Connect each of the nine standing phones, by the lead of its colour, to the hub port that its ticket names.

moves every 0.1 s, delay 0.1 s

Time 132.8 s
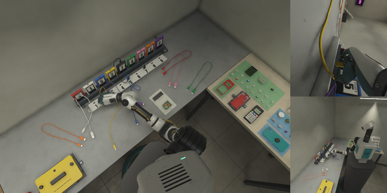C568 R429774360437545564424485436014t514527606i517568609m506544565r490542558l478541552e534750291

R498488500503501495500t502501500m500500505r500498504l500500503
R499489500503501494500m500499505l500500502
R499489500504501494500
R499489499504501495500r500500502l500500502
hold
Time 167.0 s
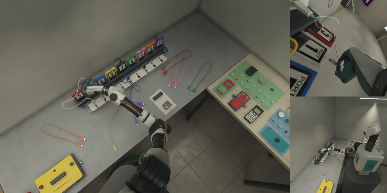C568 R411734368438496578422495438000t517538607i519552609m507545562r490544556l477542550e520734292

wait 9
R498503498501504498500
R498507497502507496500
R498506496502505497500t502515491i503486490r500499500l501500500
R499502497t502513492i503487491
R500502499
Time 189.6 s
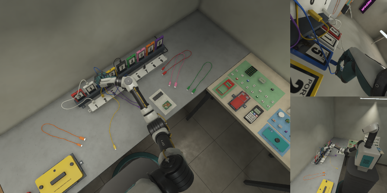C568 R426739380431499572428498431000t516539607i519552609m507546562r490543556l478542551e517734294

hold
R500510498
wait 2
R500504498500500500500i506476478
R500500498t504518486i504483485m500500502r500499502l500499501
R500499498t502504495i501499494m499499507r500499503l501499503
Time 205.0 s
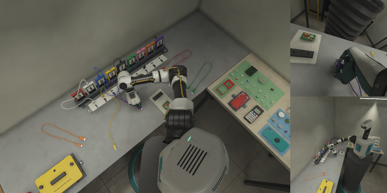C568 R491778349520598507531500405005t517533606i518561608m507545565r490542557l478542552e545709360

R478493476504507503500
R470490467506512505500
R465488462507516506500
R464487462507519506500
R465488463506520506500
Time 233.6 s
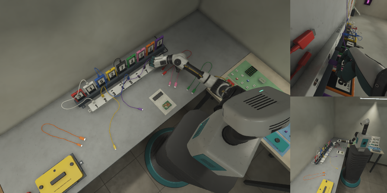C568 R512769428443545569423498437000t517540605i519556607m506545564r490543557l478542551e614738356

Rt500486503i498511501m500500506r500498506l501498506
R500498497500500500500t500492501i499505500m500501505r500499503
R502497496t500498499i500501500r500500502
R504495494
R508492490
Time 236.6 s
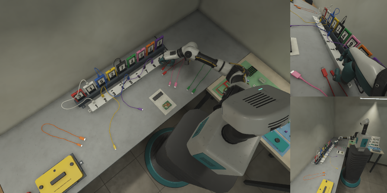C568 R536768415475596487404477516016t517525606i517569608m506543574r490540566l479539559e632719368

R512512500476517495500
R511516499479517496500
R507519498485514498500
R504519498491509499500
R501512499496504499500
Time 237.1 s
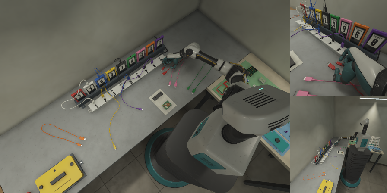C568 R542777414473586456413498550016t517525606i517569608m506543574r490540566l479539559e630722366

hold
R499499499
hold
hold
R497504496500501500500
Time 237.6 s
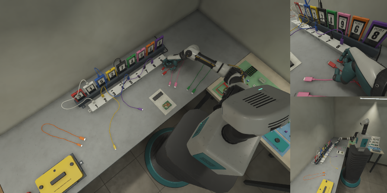C568 R542779414473585455415500552016t517525606i517569608m506543574r490540566l479539559e630723366

R494509493
R492512491500501500500
R491512491501501500500
R492512492501502500500
R494510493
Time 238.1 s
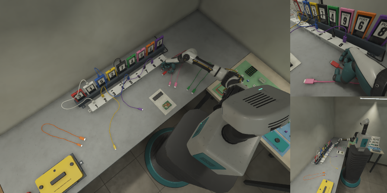C568 R539785411472585455416500554016t517525606i517569608m506543574r490540566l479539559e627728362

R497507496
R499506497
hold
hold
Rr500500501
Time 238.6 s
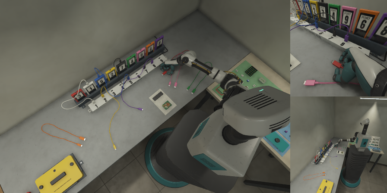C568 R538786410470586458416498555016t517525606i517569607m506543574r490540565l479539559e626730360

Ri499500501
hold
Rt500505500i500496500
Ri500495500
hold
Ri500495500
Rt500501500i500495500
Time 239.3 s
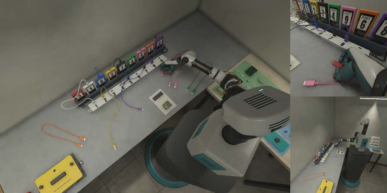C568 R538786410470586458416498555010t517530606i518566608m506543574r490539565l479539559e626730360

Rt500497500
Rt500496500i500495500
Ri500495500
Ri500495500
Ri501494499
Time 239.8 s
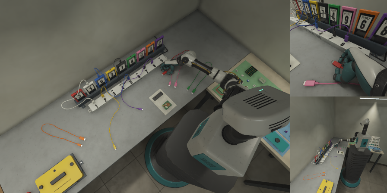C568 R538786410470586458416498555011t517527606i518561608m506543574r490539565l479539559e626730360

hold
Ri500494499
Ri500495500
Rt500503499i500498499r500501500
Rt501507498i501496497m500500497r500501498l500500498
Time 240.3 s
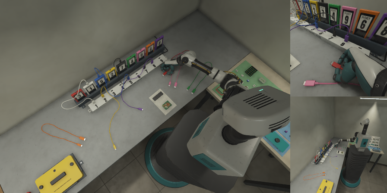C568 R538786410470586458416498555008t517526606i519556608m506543574r490539566l479539559e626730360

Rt501510497i502493495r500500497
R500504499m500500497r500500497l501500497
Rm500500497r500500497
Rm500500497r500500497l501501498
Rt499505496m500500497r500500497l500500498
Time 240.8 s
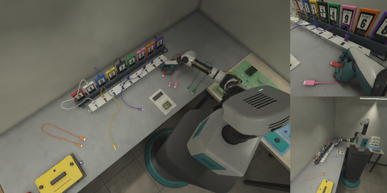C568 R538787410471585457416499555005t519531607i520558608m506544570r490540562l479539556e625730360

R500501499
R500499499m500500497r500501497l500500498
R501495499
R501490501t499504497i501489494m500500497l500501498
R503484503t499502497i500490494m500500497r500501498l500501498
R505481505t499499498i500493496
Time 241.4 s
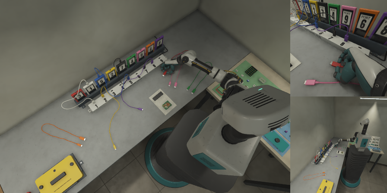C568 R538785410471585456416500554004t518532607i520559609m506544566r490541558l479540553e627729361

R507482505m500501498r499501499l500501499
R507485505t499499499r499502500
R505490503m500501500
Rt499501499i500495497
R500498500
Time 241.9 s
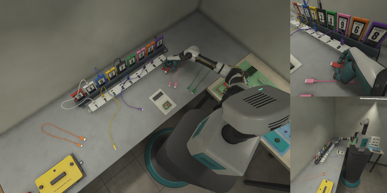C568 R542778413471585456416500555007t518529606i519557608m506545563r490543557l478541551e631722365

hold
hold
R499488503502496499500
R499478508504491497500
R500475515507485496500
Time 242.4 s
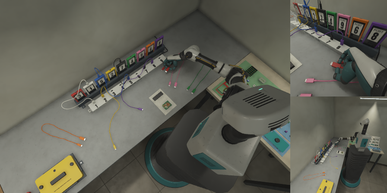C568 R542777414472586456415500553007t517529606i518557608m506545563r490543557l478541551e631721366

R503480520509481495500
R505485522508481497500
R506490520506483500500
R504494515504487503500
R503496509502492503500t500503499
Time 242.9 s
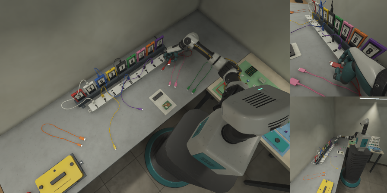C568 R544768424489592462403499525007t517529606i518557608m506545563r490543557l478541551e620719374

R502497504t500502499i501496498
R501498500500499501500
hold
hold
hold
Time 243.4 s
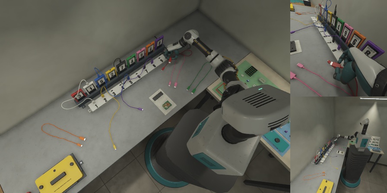C568 R545767427489592463402495518007t517529607i519557608m506545563r490543557l478541551e617719375

B501504498
B503514494
B506528488
R496496495 B510541482
B513551478
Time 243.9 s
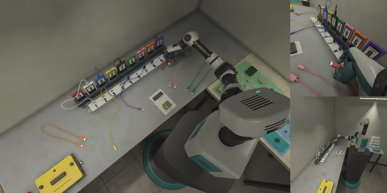C568 R544768423487592463402495520007t517529607i519557608m506545563r490543557l478541551e614719370

B513555476
B513555476
B512549478
B510540482
B507528487
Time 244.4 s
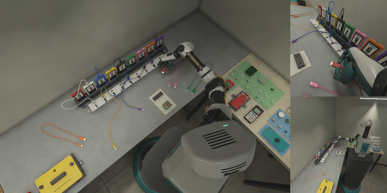C568 R532767405485592464404495529007t517529607i519557608m506545563r490543557l478541551e599719348

B503514494
B501508496
B501515493
B502530487
B504544481
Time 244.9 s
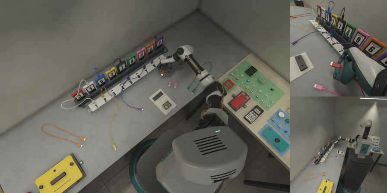C568 R532768401483592464405495532007t517529607i519557608m506545563r490543557l478541551e594719340

B505554477
B506558475
B506557476
B505551478
B504541482
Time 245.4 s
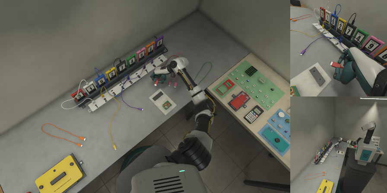C568 R519767380481592467408495540007t517529607i519557608m506545563r490543557l478541551e580719316

B502528488
B501513494
hold
hold
hold
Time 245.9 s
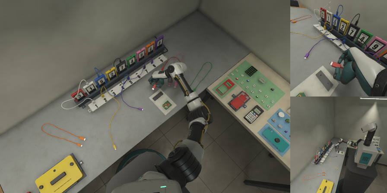C568 R517767374479592467410495543007t517529607i519557608m506545563r490543557l478541551e572719306

hold
hold
hold
hold
hold
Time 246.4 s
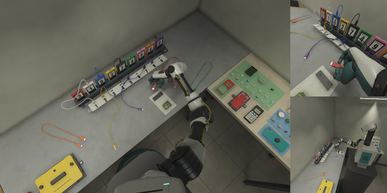C568 R517767374479592467410495543007t517529607i519557608m506545563r490543557l478541551e573719306

R496504508500504501500
R492509517501510502500
R488516525501517503500
R486521528500521503500t499502498i501495497
R484526517497521502500t499503498i501494497r500500499
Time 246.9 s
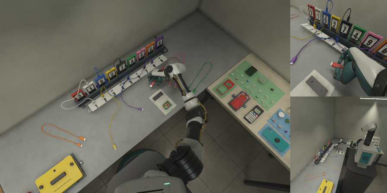C568 R513773383471591472419492558007t517529607i519557608m506545563r490543557l478541551e567721307

R482528503494519502500t499504497i501493496
R479526488492512501500t499505497i501492495
R476520480492505501500t499504498i501492496m500500499
R478513481495502500500t499500498i501495497
R485507487498501500500i501494497
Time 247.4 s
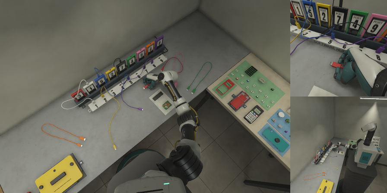C568 R502786381462587468434499575006t517530607i518558609m506545563r490543556l478541551e558729303

R493503493m500500501
R498501496t500502499i501494497
Rt500504499i501494497
Ri501493496
Rt501505498i502491495m500500499
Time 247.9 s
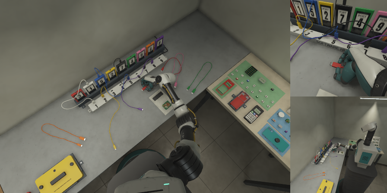C568 R500787379462587468434499575007t516530606i518558608m506545564r490543556l478541551e557732301

R499501498t500502499i501495498
R499501498499500500500t500499500i500499500m500500501
Rt499496500i499501500m500500501
Rt499494500i499504500
Rt499491500i499512499m500499502r500499502l500500502
Rt500490501i499513499m500499505r500499504l500499504
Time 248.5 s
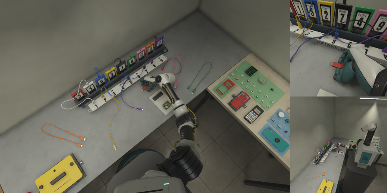C568 R499787379462586467434500575011t516527605i518560608m506545564r490543556l478541551e556732301

Rt500491501i499511499m500500506l500499503
Ri499503500m500500506r500499506l501498505
Rt500496501i500499501m500500505l501500503
Rt500498500m500499504r500499505
R500497498t500502500i500498500l501500503
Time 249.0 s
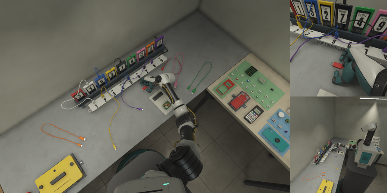C568 R499787379462586467434500575025t517517607i517571608m506544572r490541563l478540557e556732301

R500495498t500504500
R500489499t500505500r500500501
R499481499t500504500
R499476499
R500475499t500503499i501496499m500500499r500500499l500500499
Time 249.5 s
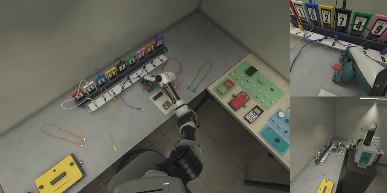C568 R499782379462586467434500575019t517522607i517570608m506543574r490540566l479539560e558731301

R500479499t500502500i500499500m500500501r500499500l500499500
Rt500502499i500497499m500501500r500500499l500500499
Rt500500501i499502500m500500501r500500501l500500501
Rt500499500
Ri500502501
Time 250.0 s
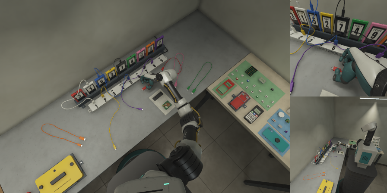C568 R500776379462586467434500575016t517525606i517568607m506544574r490540566l479539560e562729301

R500496498t500501500i500500501
R503488497502500502500l500500499
R507482497503500503500i500499500
R513492505500502502500
R516507513497503501500
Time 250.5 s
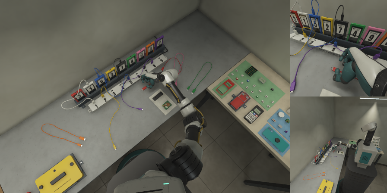C568 R501772378460586469435496576016t517525606i517569608m506543574r490540567l478539559e566728301

R511516512497502500500
R503516504498501499500
R499510499499500499500
hold
hold
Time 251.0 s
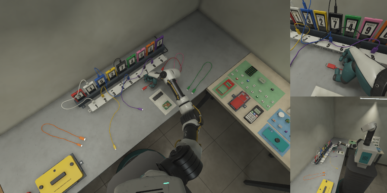C568 R505779382459585466437500577015t517526606i517569608m506543574r490540567l478539559e562727304

hold
hold
R496503496
R493508494
R491512492
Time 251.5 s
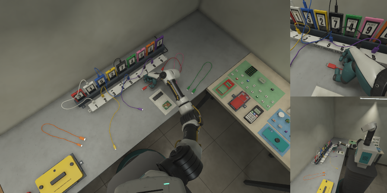C568 R504780382459585466437500577015t517526606i517569608m506543574r490540567l478539559e562728303

R492512492
R493511492
R495509494
R497507496
R498504498
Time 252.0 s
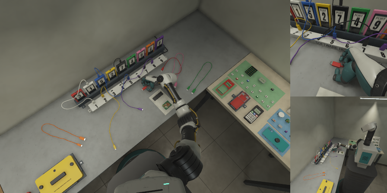C568 R501787379459585466437500577015t517526606i517569608m506543574r490540567l478539559e559731301

hold
hold
Rt500504500i500495500
hold
Ri501495500
Rt500503500i501495500
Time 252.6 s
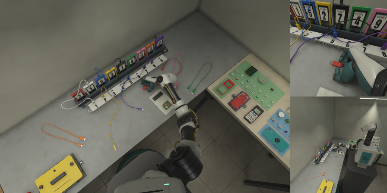C568 R501787379459585467437500577012t518528606i517565608m506543574r490540567l478539559e558731301

R500500498i501495500
Ri500495500
Rt499503500i500495500
Rt499500500i500499500r500500499
Rt500504498i501496498m500500498r500500497l501500499
Rt500508497i501493496m500500497l501500497
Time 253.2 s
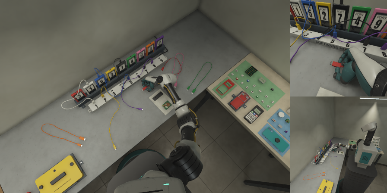C568 R501787379459585467437500577006t518530606i518559608m506543574r490540566l478539559e558731301

Rt500508496i501492495m500500497r500500497
Rt501509496i502490495m500500497r500500497l501500497
Rm500500497r500500497
Rm500500497r500500497l501500498
R499499499t500508496m500500497r500500497l500500498
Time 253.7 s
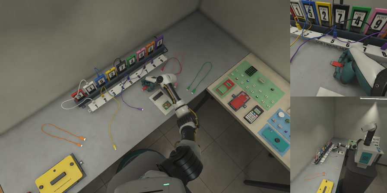C568 R501787379459585467437499577004t519532606i519560608m507543570r490540562l479539556e558731301

R499497499
R499495499m500500497r500501497l500500498
R501490500t500507497i501491496m500500497l500501498
R503485501t499504498i500494497m500500497
R505482503t499503498m500501498r500501499
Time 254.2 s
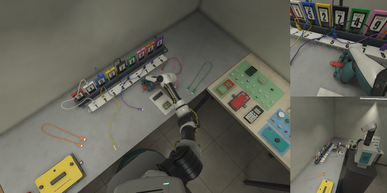C568 R501785379459585467437500577004t519532606i519560608m507543565r490541558l479540552e559731301

R507481504l500501499
R508482505r499502499
R506486504
R503492502
hold
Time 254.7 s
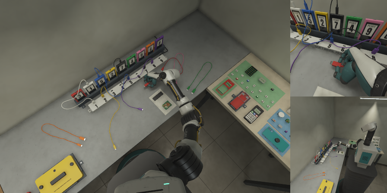C568 R504778382459585467437500577005t518532606i518560608m507544564r490542556l478541551e563728303

hold
R506487508505499496500
R514474518511498491500
R522460530517498487500
R527454536521498484500
